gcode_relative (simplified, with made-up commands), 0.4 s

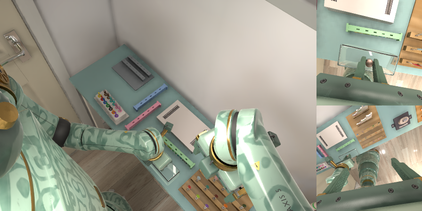R 398 -107 368, 0 0 -100, 0 -100 0, 110. L 359 64 74, 20 3 -98, 21 -98 1, 19. Base. Camera 211 -182 932, 25 43 -87, 88 -48 1

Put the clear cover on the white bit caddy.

T2 G91 G1 X0.4 Y-1.5 Z1.2 A0.0 B0.0 C0.0 S13.0
